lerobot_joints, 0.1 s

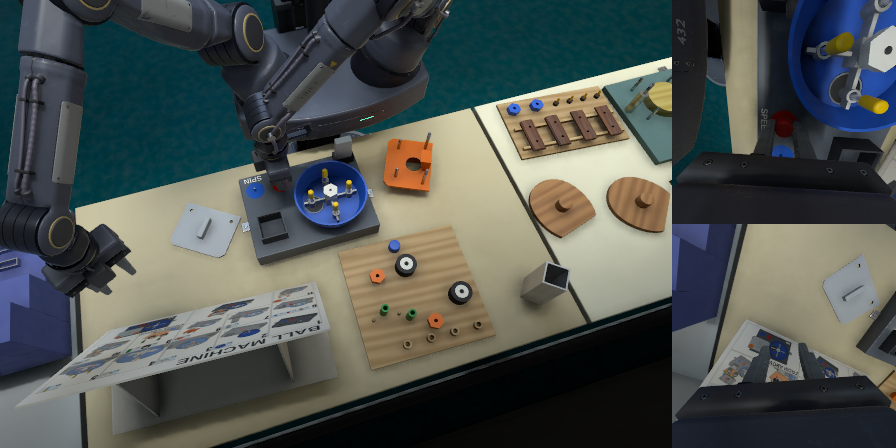R joints 28 29 -5 78 -16 63 -56, 455 -502 182, 0 0 -100, -49 87 0, 41. L joints -48 64 15 97 -36 44 -1, 269 -176 67, -1 0 -100, 100 1 -1, 24. Torso joints 510. Base. Camera 781 -185 913, -40 11 -91, 27 96 0
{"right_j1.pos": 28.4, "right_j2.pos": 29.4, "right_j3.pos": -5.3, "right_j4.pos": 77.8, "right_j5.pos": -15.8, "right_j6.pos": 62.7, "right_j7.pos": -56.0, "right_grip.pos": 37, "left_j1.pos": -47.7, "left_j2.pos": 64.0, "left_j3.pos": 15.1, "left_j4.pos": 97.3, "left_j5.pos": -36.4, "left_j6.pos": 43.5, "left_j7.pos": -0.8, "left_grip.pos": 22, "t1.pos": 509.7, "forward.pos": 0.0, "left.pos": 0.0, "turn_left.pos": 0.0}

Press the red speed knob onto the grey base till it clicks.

{"right_j1.pos": 28.3, "right_j2.pos": 29.3, "right_j3.pos": -5.3, "right_j4.pos": 78.0, "right_j5.pos": -15.9, "right_j6.pos": 62.7, "right_j7.pos": -56.0, "right_grip.pos": 37, "left_j1.pos": -47.9, "left_j2.pos": 63.8, "left_j3.pos": 15.1, "left_j4.pos": 97.4, "left_j5.pos": -36.4, "left_j6.pos": 43.6, "left_j7.pos": -0.6, "left_grip.pos": 0, "t1.pos": 510.0, "forward.pos": 0.0, "left.pos": 0.0, "turn_left.pos": 0.0}
